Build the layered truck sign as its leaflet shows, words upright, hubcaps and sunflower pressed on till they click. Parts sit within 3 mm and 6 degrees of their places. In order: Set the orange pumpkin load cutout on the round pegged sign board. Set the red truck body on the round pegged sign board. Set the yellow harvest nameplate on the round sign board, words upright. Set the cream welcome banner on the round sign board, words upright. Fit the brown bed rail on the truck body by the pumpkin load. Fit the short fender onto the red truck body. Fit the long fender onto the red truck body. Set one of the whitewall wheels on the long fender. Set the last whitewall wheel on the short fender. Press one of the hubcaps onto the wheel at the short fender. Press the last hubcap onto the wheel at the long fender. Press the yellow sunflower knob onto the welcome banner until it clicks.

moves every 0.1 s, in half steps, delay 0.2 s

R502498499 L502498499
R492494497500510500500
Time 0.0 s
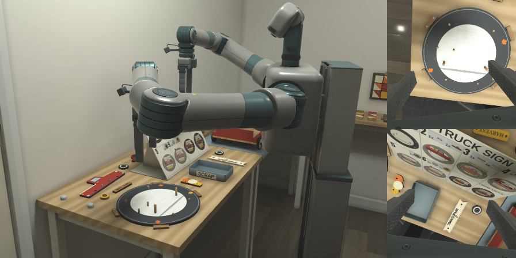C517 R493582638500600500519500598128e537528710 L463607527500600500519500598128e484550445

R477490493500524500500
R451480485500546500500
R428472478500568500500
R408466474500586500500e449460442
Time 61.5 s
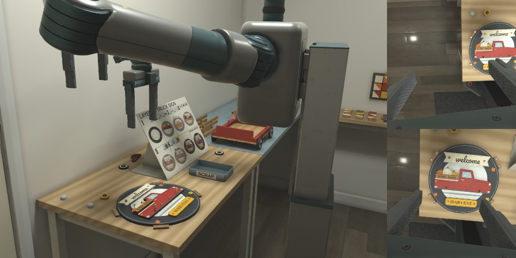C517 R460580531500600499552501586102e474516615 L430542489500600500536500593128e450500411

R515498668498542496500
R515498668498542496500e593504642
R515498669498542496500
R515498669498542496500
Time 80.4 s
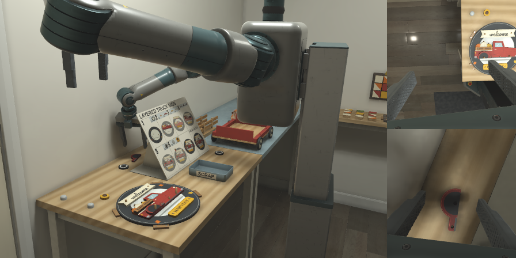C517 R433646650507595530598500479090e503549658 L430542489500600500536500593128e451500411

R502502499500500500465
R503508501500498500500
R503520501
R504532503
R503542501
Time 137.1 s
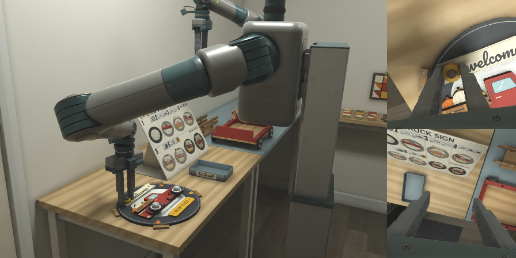C517 R509542661500600500535500594075e582506691 L444654532500600500565500576031e435556453

L501504497
L501496497
L501494497
hold
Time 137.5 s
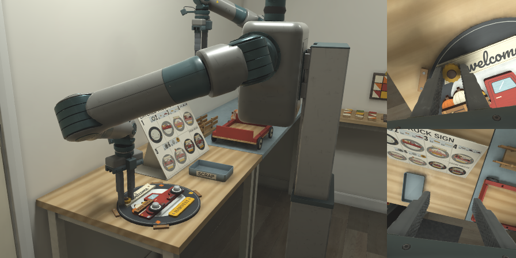C517 R509543661500600500535500594075e582506691 L443654532500600500565500576031e435556453

hold
hold
L501494497500500500540
L501494497500500500540
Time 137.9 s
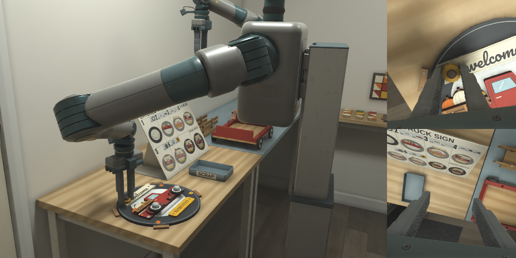C517 R509543661500600500535500594075e582506691 L443654532500600500565500576031e435556453

L501496497500500500540
L502498499500500500524
hold
hold
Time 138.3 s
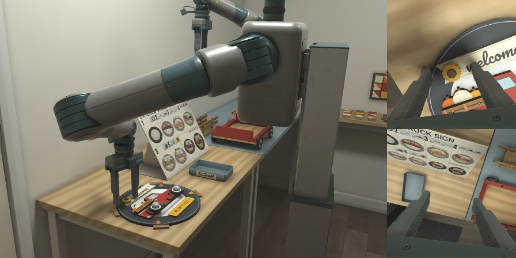C517 R509542661500600500535500594075e582506691 L443653532500600500565501576076e435556453

L501498497
L501478497
L503454496
L517434499e490464493
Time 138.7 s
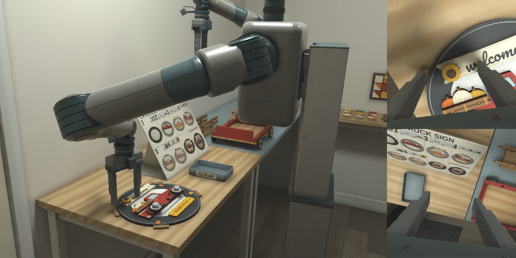C517 R509543661500600500535500594075e582506691 L443653532500600499565501576091e435556453

L537426498e489462496
L566422500e489466505
L594420498e491474513
L615418499e490480527
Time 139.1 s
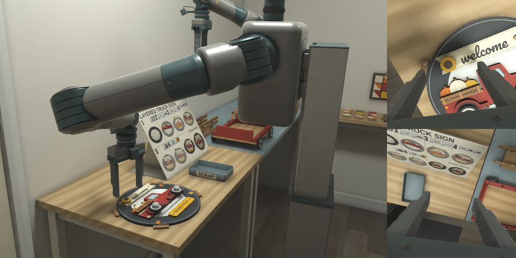C517 R509542661500600500535500594075e582506691 L447643532500600500565500576091e433552452

L628418500e488482541
L628422500
L623428500
L605440497
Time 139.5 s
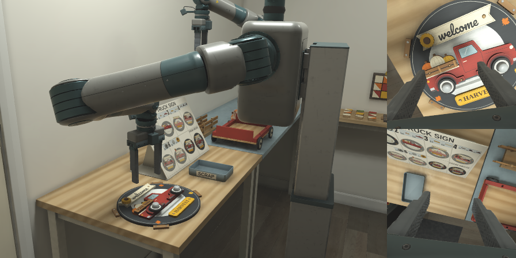C517 R509543661500600500535500594075e582506691 L465630532499600500565501576091e432548455

L581452499
L552468498
hold
L512494497
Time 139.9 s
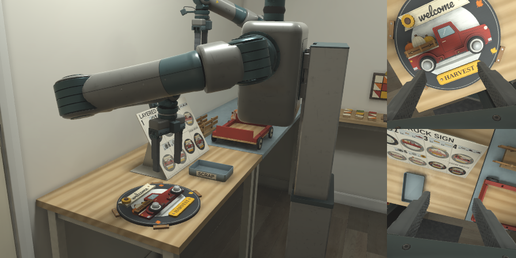C517 R509543661500600500535500594075e582506691 L481621533499600500565501576091e430547465

hold
hold
hold
hold
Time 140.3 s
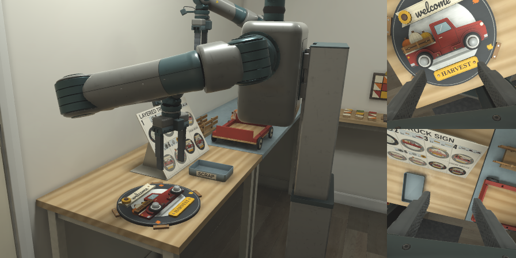C517 R509542661500600500535500594075e582506691 L483619533500600500565501576091e430546467

hold
hold
hold
hold
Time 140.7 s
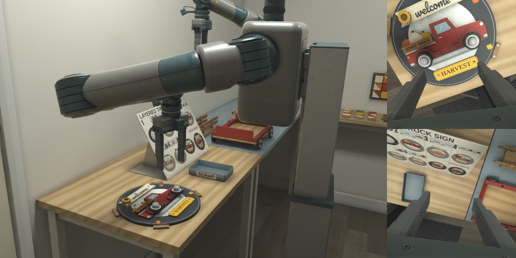C517 R509543661500600500535500594075e582506691 L483619533500600500565501576091e430546467

hold
hold
hold
hold
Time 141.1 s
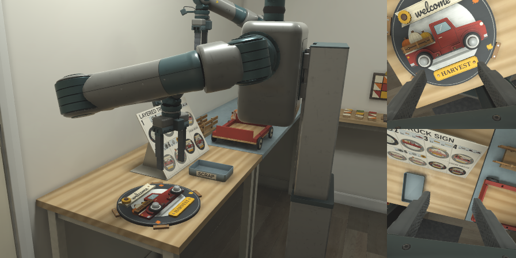C517 R509543661500600500535500594075e582506691 L483619533500600500565501576091e430546467

done
